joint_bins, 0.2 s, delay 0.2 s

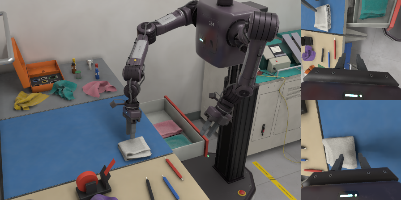R joints 79 -3 -106 53 -54 0 149, 577 96 835, 17 24 -96, 0 -97 -24, 47. L joints -43 135 -33 144 28 -34 21, 304 302 891, 50 -8 -86, -87 0 -50, 32. Torso joints 761. Base. Camera 1004 1277 1744, -35 -79 -50, -91 41 -1

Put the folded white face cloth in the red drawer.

123 126 127 122 133 128 124 96 128 128 128 128 128 128 128 75 128 128 128 128
